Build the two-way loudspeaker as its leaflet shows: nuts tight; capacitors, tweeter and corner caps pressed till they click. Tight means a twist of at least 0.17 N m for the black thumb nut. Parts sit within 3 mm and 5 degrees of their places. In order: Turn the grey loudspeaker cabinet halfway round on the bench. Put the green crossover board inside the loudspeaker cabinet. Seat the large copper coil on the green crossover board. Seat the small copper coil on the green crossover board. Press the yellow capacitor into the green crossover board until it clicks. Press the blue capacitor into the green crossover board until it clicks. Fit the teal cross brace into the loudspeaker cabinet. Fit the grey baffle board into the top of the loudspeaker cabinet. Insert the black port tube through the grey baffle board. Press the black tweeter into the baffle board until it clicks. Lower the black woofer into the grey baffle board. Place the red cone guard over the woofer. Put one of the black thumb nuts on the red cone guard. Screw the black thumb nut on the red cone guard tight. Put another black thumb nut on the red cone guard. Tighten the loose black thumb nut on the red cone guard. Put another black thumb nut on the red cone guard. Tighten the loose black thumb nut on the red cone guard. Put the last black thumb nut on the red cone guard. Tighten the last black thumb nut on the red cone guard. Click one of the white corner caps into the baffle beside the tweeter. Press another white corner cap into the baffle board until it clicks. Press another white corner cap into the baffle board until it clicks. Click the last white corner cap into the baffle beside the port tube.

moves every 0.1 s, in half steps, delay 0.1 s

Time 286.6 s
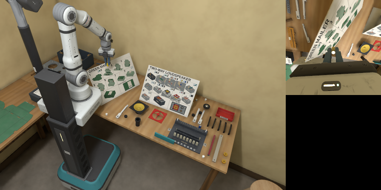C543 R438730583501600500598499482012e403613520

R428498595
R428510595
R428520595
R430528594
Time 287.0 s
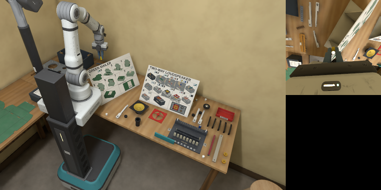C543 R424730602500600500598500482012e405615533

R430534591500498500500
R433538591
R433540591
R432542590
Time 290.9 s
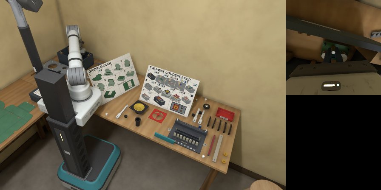C543 R359797684500600500599500485012e377685610

hold
hold
R500508500
R500516500
R500522500
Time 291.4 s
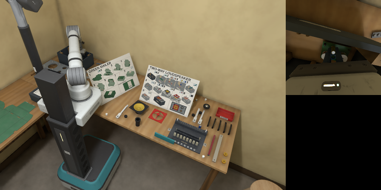C543 R359797684500600500599500485012e377685610

R500528500
R500532500
R500534500
hold
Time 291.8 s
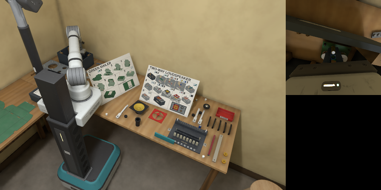C543 R359797684500600501599500485012e377686610

R500532500
R500526500
R500520500
R500514500
R500512500
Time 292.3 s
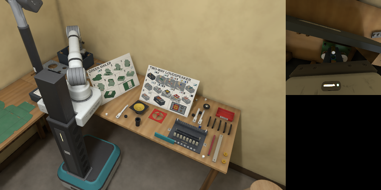C543 R359797684500600500599500485012e377685610

R500510500
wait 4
R500504500
R500496500
hold
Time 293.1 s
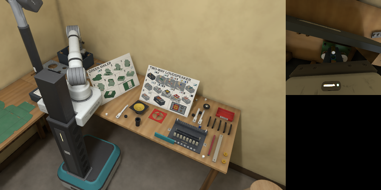C543 R359797684500600500599500485012e377685610

hold
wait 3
R500496500500500500510
R500496500500500500509
hold
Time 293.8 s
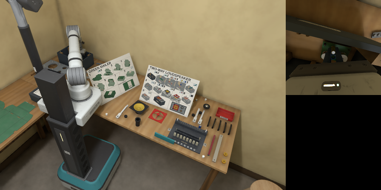C543 R359796684500600500599500485018e377684610

hold
R499496498
R499486498
R500470500
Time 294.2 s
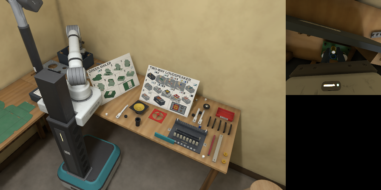C543 R359795684500600500599500485021e377683610

R500452500
R507430500500498500500
R519410496500496500500
R538400492500492500500
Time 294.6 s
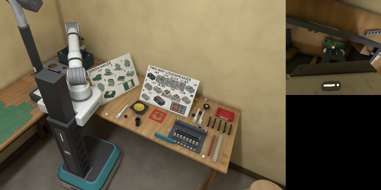C543 R360782684500600500599500486021e379674607

R557402486500488500500
R573410481500486500500
R582416480498486501500
R587422481498484501500
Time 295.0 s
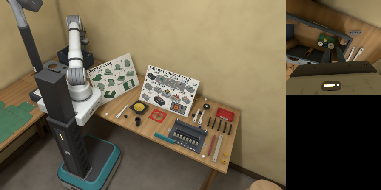C543 R374763680500600500600500495021e387659600

R589426479500482500500
R592428477499482498500
R594430476499480498500
R595434477500478500500
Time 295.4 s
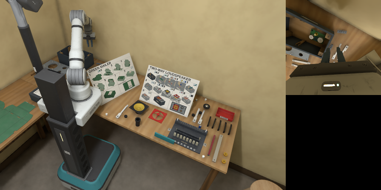C543 R393748676500600500600500509021e397648593

R597436476500476500500
R591440475500476500500
R581446478500478500500
R563458484499484498500
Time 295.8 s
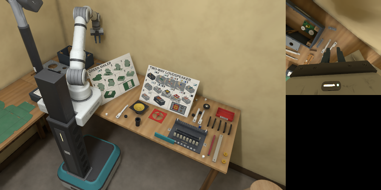C543 R412735671499600501597501525021e406641585

R542474489499490498500
R522486496500494500500
R508494497
R502498499
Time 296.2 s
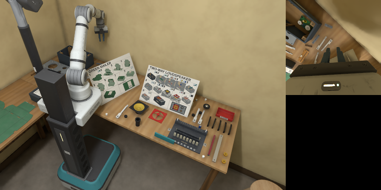C543 R418732670499600500595501530021e408639583

hold
hold
B497500500
B487500501
B474500502
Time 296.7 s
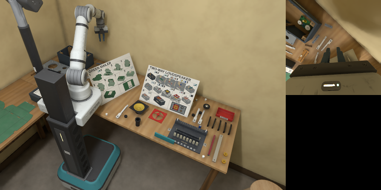C543 R417732669499600500595501530021e408639582

B462500504
B454500505
B450499507
B452499508
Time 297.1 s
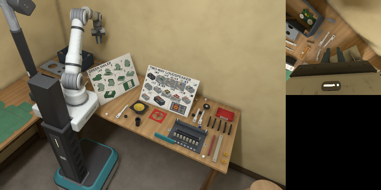C543 R411732654499600500595500530021e401639565

B458500507
B469500506
B483500506
B495500502
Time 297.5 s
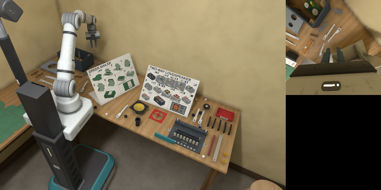C543 R404731639500600501595500531021e395639553

B500500494
B500499483
B500499468
R503498498 B500499453
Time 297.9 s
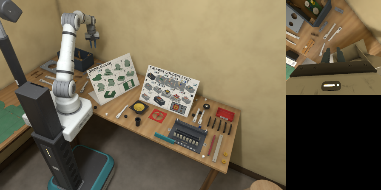C543 R405732639500600500595500530021e397639553

B500499440
B500499428
R499498498 B500497419
R502500499 B500496411
